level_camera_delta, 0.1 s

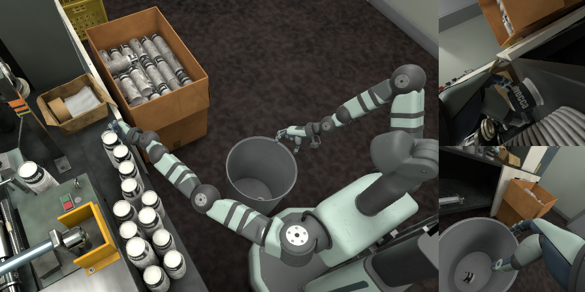R 328 1132 645, -23 93 -29, -78 0 62, 71, tips 13 -2 104, 20 82 105, 5 81 105, -8 34 54. L -356 1083 637, -87 47 -17, 19 0 -98, 63, tips 12 -1 104, 20 -77 106, 5 -77 105, -8 -34 56. Camera 1726, 4 87 49, 100 -5 0

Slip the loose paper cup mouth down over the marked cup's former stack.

R502497501500500500501t500500500i500500500m500500500r500499502 L500500501500500500499t500500500i500500500m500500500r500500500
